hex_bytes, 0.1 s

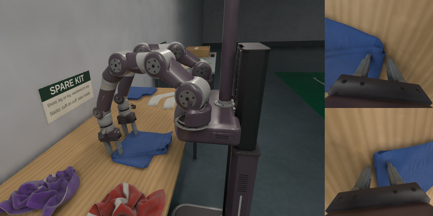R -209 581 1054, 16 99 -4, 96 -17 -24, 46. L -261 581 868, 16 99 -4, -96 17 24, 46. Base. Camera 1401, -2 38 93, 100 5 0

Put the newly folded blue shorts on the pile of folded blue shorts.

8057FA80C8008008009508077F681080080080094C800800800
